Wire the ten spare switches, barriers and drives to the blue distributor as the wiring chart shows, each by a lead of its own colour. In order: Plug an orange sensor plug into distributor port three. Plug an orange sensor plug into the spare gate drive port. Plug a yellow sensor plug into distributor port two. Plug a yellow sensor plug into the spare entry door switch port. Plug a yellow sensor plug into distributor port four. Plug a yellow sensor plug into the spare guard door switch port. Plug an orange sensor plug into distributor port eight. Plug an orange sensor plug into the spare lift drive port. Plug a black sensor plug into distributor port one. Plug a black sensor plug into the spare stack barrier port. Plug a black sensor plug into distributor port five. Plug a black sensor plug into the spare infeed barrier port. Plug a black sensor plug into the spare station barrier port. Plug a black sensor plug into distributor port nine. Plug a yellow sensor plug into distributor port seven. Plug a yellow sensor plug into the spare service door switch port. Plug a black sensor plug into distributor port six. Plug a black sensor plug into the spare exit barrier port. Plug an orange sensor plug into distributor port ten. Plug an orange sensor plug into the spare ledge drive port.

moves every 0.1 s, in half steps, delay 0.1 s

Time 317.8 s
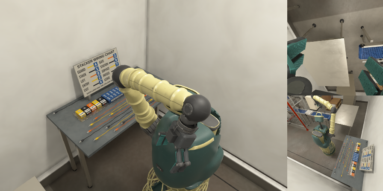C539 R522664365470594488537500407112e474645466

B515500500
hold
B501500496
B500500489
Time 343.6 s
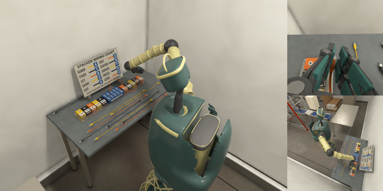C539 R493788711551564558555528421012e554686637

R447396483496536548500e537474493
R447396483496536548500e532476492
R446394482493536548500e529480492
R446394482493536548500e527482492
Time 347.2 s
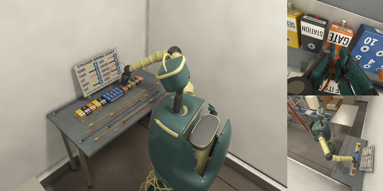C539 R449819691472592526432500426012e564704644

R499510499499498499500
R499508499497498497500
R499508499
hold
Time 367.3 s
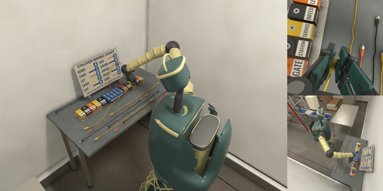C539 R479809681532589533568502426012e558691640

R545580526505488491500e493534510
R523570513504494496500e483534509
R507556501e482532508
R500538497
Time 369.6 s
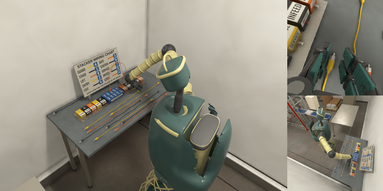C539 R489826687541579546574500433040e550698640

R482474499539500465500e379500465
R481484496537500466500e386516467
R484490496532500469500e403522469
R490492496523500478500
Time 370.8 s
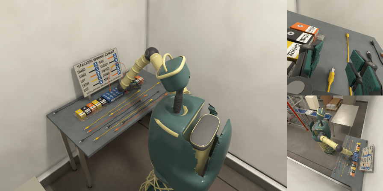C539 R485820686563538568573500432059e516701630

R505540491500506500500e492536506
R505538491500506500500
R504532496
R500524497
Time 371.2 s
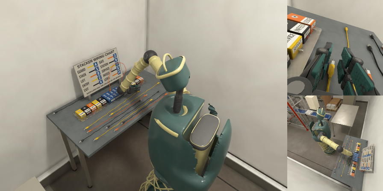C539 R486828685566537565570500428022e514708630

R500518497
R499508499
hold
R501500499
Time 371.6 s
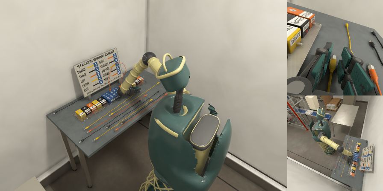C539 R486833685567537565570500428022e512711630

R501500499500500500478
hold
hold
hold
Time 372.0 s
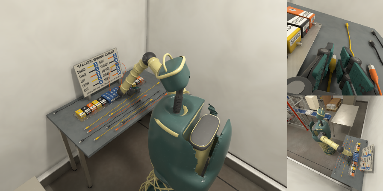C539 R486833685567538565570500428014e512711630

hold
hold
R491482492
R483464484e504474496
R472442474500502503500e504462493
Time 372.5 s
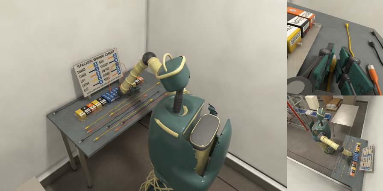C539 R485832684566537565570500428013e512710630

R462426467500508506500e502452489
R445420465499522516500e502456489
R434428468499538527500e504472493
R430442475500546533500e503488497
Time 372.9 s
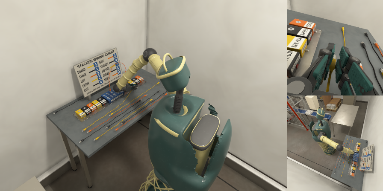C539 R477817678568542560564504424013e513700628

R433454481498546534500e503500503
R434458482498546534500e504504504
R433458481500548535500
R433458481498548537500
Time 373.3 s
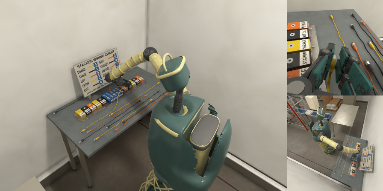C539 R464807673572558538537514408013e514699628

R433458481498546537500
R433458481498546537500
R433458481498548537500e512502508
R433458481498548537500e517502511
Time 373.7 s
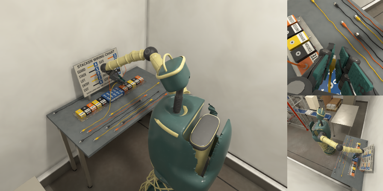C539 R447796668561579510493517402014e514698628

R434462482498546537500
R433476484503542541500
R437492485508538546500
R444512486514532549500
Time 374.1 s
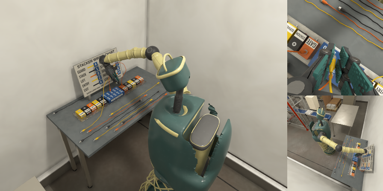C539 R432788665537593492457510410014e518697629

R452534490521524550500e561488522
R459554494528518549500e560492521
R466566495531512549500e549492516
R472564495530508544500e534490507
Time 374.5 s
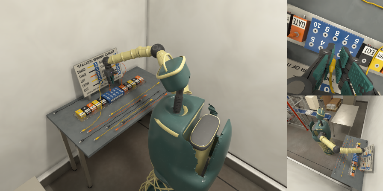C539 R421795662501600504438504422014e529694633

R476552494527506539500e517490502
R483538495521504528500
R490526496513502518500
R496514496507500510500
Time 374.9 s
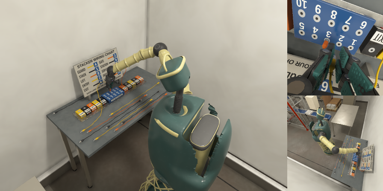C539 R416807662475594523433501426014e533692634

hold
hold
hold
R496520493
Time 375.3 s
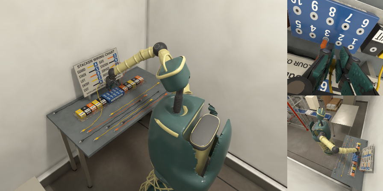C539 R415809661471592526433500426014e532691633

R493540487
R495546490
R498538496e489520503
R501528499
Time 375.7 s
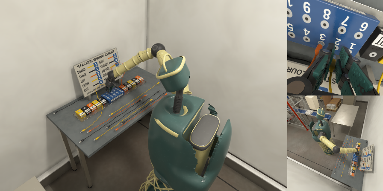C539 R414816660472592526433500426014e528694633

R501518499
R501512499499500499500
R499506499496500496500
R500504500491500492500
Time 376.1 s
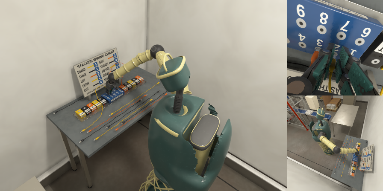C539 R414820660472592526433500426014e527696633

R500504500488500486500
R500504497482500481500
R500504497482500481500
R500508497487500488500
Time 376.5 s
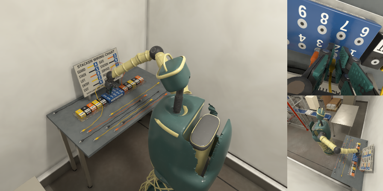C539 R414820660480596518433500426014e525700634

R503514497
R503516497
R503518500
R501522501
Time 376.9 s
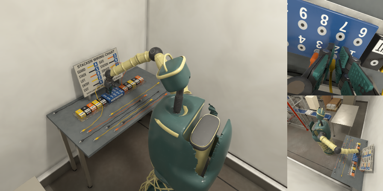C539 R414820660484598514433500426014e524702634

R501526501
R500520500
hold
hold
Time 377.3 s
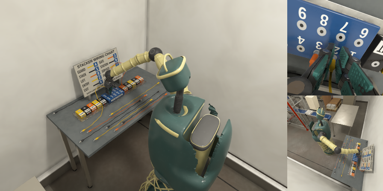C539 R414821660484598514433500426013e524703634

R500510500e500512503
R500502500498500496510e503508503
R500500500497500497507e500502500
R500498500e500502500
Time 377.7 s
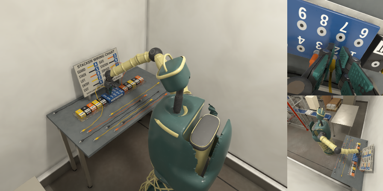C539 R414821660485598514433500426013e524703634

Re501502501
R501494499
R500482497
R501462496
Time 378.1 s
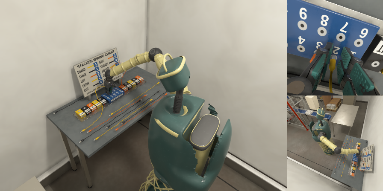C539 R414821660486598513433500426021e524704634

R504432493e520468499
R504416481497502500539e527460498
R491418451484512502500e518466495
R476432417470522502500e508482497
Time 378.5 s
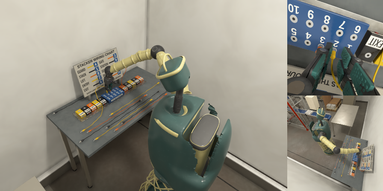C539 R415810659485598512433499426021e529697634

R464458395461528504500e499504501
R458476384455532504500e490514502
R460486379452534504500e490524505
R458484378452534507500e496526507
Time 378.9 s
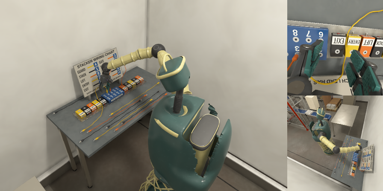C539 R408797637483598489419479444060e529695634

R457484377452534507500e497530509
R458486375451534506500e497532509
R458494378451534506500e496540510
R457502380451534503500e490550510
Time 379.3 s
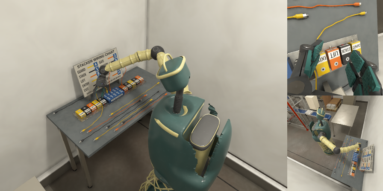C539 R400793611473588461410462477060e528700635

R460516379449532499500e482558508
R461530381449530496500e478570506
R460544385450528492500e469588504
R461556389450526489500
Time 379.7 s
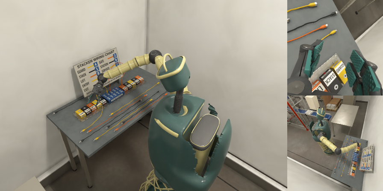C539 R391796585462570440408462514060e523711636

R464568395450524486500
R469574402453522486500
R473568412459518486500
R477558426464516488500e476602485
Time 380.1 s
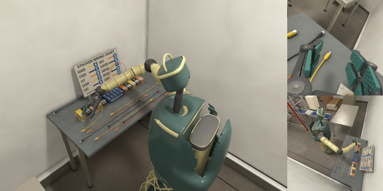C539 R383809562457551425410483540060e514732634

R483544445473512491500e487584488
R489530465483508495500
R495514482491504497500
R498506493
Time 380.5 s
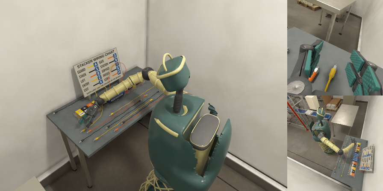C539 R379819550454539420413499550060e510748631

hold
hold
R499506499500506500462
R496512499500510500500
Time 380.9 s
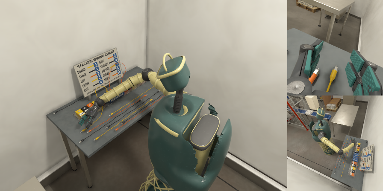C539 R379819550454538420413500550060e510750631

R492520500500514500500
R489526500500518500500
R489530500500520500500
R490528502501518501500
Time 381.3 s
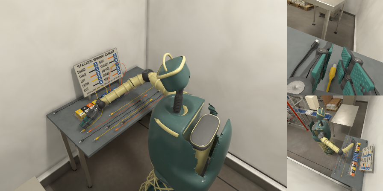C539 R377823550447538424418500557022e511752631

R494526503501512501500
R497526500500508500500
R499524499
R499518499
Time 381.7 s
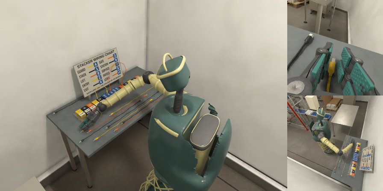C539 R375830550439538431425500566022e512757631

R500510500
hold
R500504500500500500478
hold
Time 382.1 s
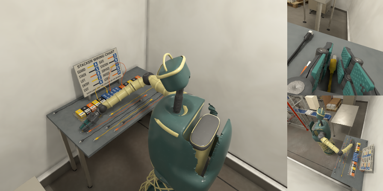C539 R375832550438538431426500567022e512759630

hold
hold
hold
hold
R504486507
